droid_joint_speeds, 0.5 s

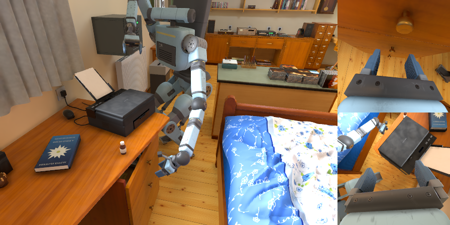R joints 154 -5 -137 114 70 10 -109, 461 124 806, 25 68 -69, 97 -23 12, 94. L joints 19 32 19 41 73 -73 81, 567 657 244, 53 -53 -67, -71 -71 0, 61. Torso joints 235. Camera 978 1384 1102, -47 -73 -50, -85 53 1

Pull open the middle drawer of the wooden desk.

[0.00, 0.00, 0.00, 0.00, 0.00, 0.00, -0.01, 0.00, 0.00, 0.00, -0.01, 0.00, 0.01, 0.00, 0.00, 0.35, -0.091]
